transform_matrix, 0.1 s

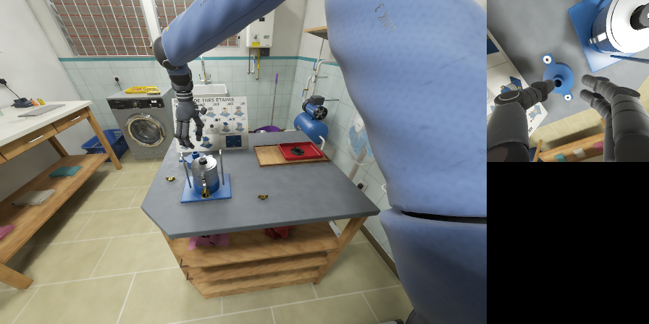R 820 70 159, -1 0 -100, -83 55 1, 47, tips 0 -35 177, 15 34 178, -15 34 178. Base. Head -12 36. Camera 142 -19 507, 79 -16 -58, -20 -98 0
matrix: -0.552 -0.834 -0.011 0.820 -0.834 0.552 0.000 0.070 0.006 0.009 -1.000 0.159; gripper: 0.047; thumb: 0.000 -0.035 0.177; index: 0.015 0.034 0.178; middle: -0.015 0.034 0.178
base: 0.000 0.000 0.000
head: -0.201 0.620

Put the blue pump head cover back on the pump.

matrix: -0.251 -0.968 -0.002 0.846 -0.968 0.251 0.006 0.077 -0.005 0.004 -1.000 0.133; middle: -0.015 0.033 0.178
head: -0.199 0.620
